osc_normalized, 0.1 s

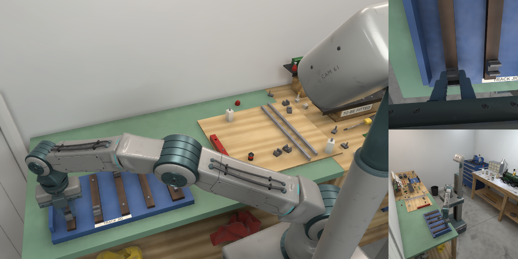R 430 589 68, 0 0 -100, -7 -100 0, 20. Camera -251 472 846, 72 -30 -63, -40 -92 -1

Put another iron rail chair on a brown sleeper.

[0.001, 0.005, -0.016, 0.000, 0.000, 0.000, 1.00]
